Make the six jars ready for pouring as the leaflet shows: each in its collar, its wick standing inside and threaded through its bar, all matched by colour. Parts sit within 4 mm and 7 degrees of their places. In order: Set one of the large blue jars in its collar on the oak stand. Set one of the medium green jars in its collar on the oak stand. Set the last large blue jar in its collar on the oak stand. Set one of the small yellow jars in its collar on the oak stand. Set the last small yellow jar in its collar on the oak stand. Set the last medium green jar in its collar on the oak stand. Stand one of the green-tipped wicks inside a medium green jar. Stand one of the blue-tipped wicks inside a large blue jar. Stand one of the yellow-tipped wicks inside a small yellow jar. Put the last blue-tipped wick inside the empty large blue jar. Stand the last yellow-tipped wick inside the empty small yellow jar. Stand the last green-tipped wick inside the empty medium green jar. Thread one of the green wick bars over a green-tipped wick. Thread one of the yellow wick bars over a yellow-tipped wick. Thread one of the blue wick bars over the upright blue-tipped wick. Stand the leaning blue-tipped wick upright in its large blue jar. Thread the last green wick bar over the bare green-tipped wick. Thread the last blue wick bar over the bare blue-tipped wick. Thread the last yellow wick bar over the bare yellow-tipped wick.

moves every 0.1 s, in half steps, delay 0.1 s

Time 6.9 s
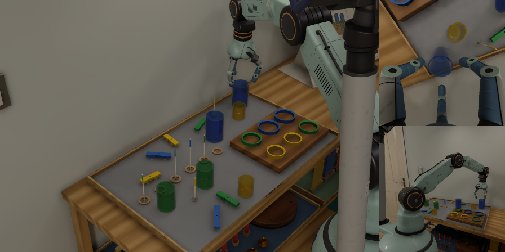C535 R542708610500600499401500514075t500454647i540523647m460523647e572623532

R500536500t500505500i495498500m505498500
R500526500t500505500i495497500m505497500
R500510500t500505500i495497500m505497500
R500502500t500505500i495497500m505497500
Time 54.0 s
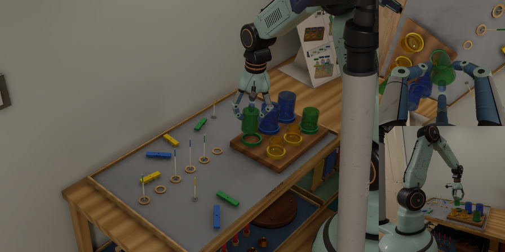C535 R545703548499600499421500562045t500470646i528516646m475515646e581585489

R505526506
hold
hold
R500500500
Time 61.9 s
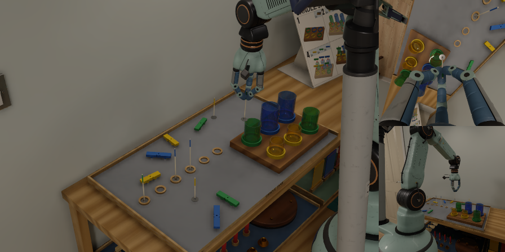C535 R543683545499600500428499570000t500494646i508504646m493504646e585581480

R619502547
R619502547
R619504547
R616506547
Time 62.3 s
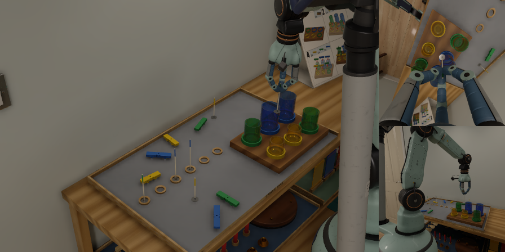C535 R568683555498600500428499570000t500494646i508504646m493504646e590580480

R612510546
R589512537
R566516526
R541516517
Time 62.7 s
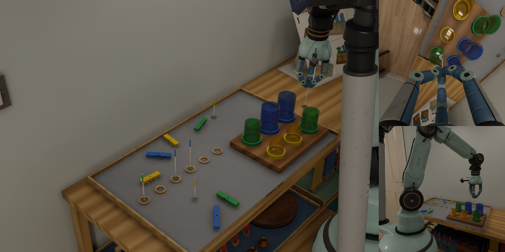C535 R590685563499600500428499570000t500494646i508504646m493504646e592581485

R520514509500500497500
hold
R503502500
hold
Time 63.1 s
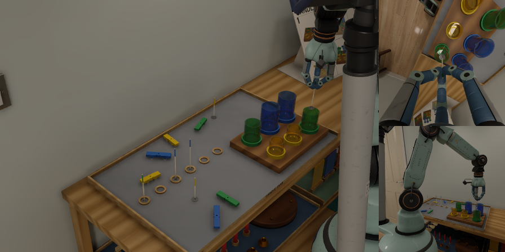C535 R594687565500600500428500570000t500494646i508504646m493504646e593582489

R500500500
hold
hold
hold
R501524501
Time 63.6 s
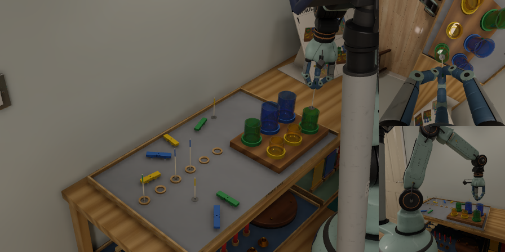C535 R594687565500600500428500570000t500494646i508504646m493504646e593582489

R501546504
R500550503
R499546501
R500540500
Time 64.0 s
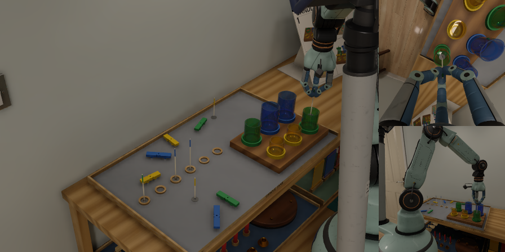C535 R594696565500600500428500570000t500494646i508504646m493504646e593584493

R500534500
R500530500
R500526500
R500520500
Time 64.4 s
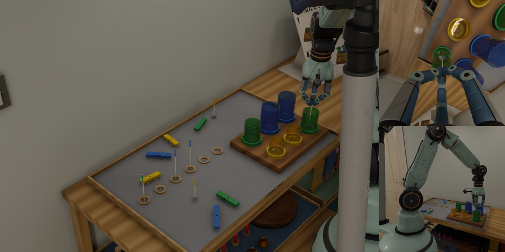C535 R594703565500600500428500570000t500494646i508504646m493504646e593586497

R501514499
R501508499
R500502500
hold
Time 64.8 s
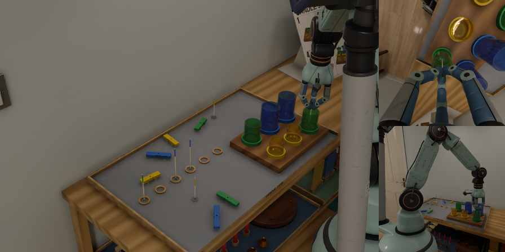C535 R594706565500600500428500570000t500494646i508504646m493504646e593587499

hold
Rt500502499i497499499m503498498
Rt500501500i499500500m501499500
Rt500499500i501501500m499501500
Rt500497500i503501500m497502500
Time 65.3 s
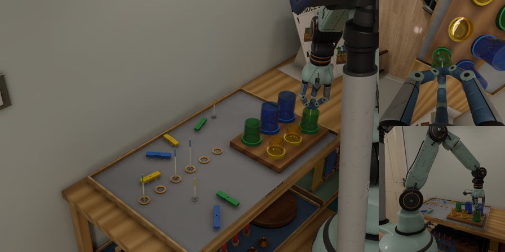C535 R594706565500600500428500570000t500493646i508505647m493504647e593587499

Rt500495500i504502500m496503500
Rt500486500i511506500m489507500
Ri509505500m490506500
Rm493504500
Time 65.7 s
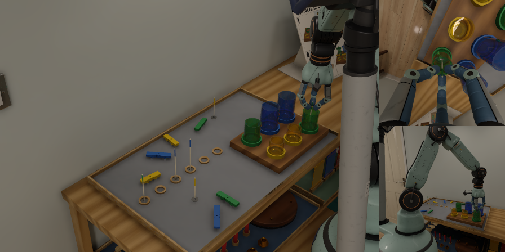C535 R594706565500600500428500570017t500484646i515508646m486508647e593587499

hold
Ri501501500
hold
R500498500
R500494500
R497474500
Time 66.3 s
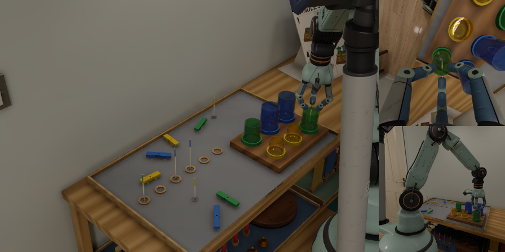C535 R594706565500600500428500570027t500479646i519511646m481511647e593587499

R489454494
R453452476
R415464459
R395482450
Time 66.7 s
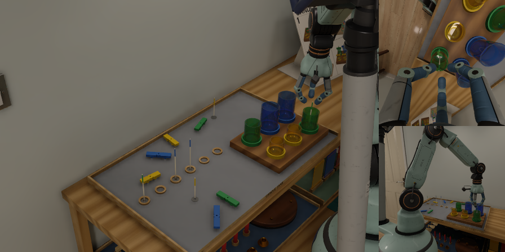C535 R589698563500600500428500570027t500479646i519511646m481511647e592584492

R386494446
R386500446
R381500444
R381500444
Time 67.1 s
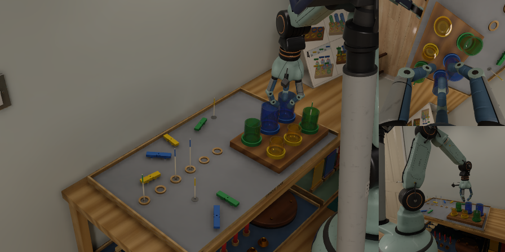C535 R566695552501600500428500570027t500479646i519511646m481511647e588582485

R383500446
R383502446
R381502444
R383502446
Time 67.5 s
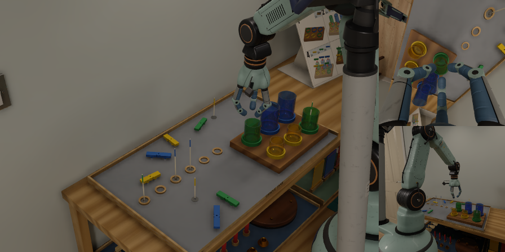C535 R541695540501600500428500570027t500479646i519511646m481511647e583582483

R381502444
R384504444
R388508446
R411512458
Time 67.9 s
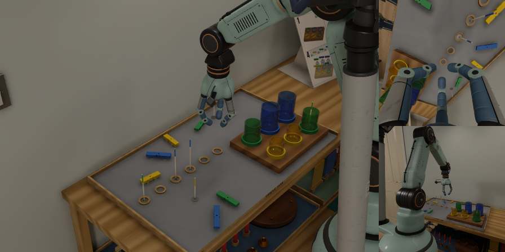C535 R515695528501600500428501570027t500479646i519511646m481511647e573585484

R434516471
R459516483
R482514492
R493508496
